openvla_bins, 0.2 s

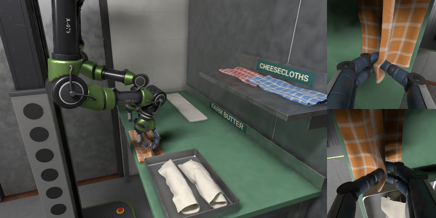R -57 165 988, 20 87 44, 93 -31 20, 0, tips 0 -3 142, 12 10 145, -12 9 145. L -129 78 1198, 21 88 44, -93 32 -19, 0, tips 0 3 142, 12 -8 146, -12 -8 145. Base. Camera 1393, -1 -92 -39

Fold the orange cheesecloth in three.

136 134 133 123 123 139 0 128 128 128 128 128 128 128 128 128 136 134 133 124 123 141 0 128 128 128 128 128 128 128 128 128 128 128 128
